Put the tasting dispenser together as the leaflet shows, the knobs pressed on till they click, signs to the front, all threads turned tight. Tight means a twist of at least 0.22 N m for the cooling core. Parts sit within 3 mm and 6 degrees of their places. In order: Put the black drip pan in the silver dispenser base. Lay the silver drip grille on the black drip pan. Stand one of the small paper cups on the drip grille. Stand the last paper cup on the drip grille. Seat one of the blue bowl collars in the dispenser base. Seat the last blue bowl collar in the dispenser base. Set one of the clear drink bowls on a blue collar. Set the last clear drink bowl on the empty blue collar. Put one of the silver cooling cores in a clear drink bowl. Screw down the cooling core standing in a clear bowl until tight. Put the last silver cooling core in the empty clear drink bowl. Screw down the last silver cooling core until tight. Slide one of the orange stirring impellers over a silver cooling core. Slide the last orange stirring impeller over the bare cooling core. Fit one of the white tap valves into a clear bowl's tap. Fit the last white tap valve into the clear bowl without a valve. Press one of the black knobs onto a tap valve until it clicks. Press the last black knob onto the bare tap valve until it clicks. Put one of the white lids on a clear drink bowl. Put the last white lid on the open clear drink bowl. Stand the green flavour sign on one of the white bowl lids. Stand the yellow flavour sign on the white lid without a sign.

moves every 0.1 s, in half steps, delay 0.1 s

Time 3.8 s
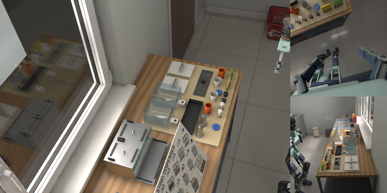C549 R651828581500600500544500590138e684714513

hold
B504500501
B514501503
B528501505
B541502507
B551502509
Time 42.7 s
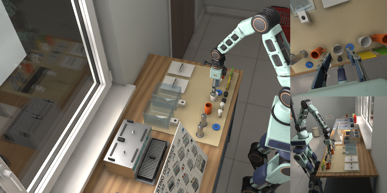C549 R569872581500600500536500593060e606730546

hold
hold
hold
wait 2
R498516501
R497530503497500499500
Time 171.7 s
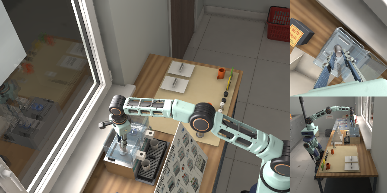C549 R441840477492600503455493589029e532768451

R498500501491590504500
R499500503491590504500
R499500503493584503500
R499500503496554501500
hold
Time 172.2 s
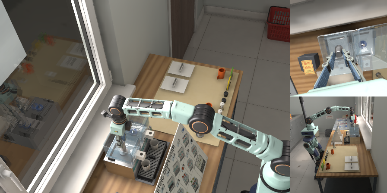C549 R441840477492600503532500595029e531768449

hold
hold
R499500503496540501500
R499500503494572502500
R501502502496554501500
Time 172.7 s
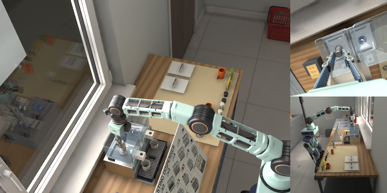C549 R441840477492600503552502585029e531768448

hold
R501500502500504500500
R499500503500502500500
hold
R501500502500506500500
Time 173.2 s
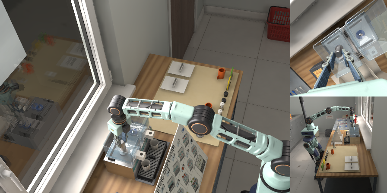C549 R441840477492600503565503576029e530768448

R501500502498524501500
R499500503496538501500
R499500503498528501500
R501500502499512503500
hold
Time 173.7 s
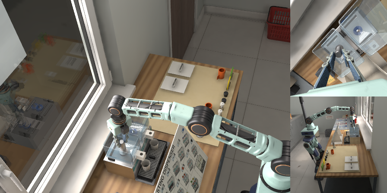C549 R441840477492600503578504563029e530769447

hold
R501500502500502500511
hold
hold
hold
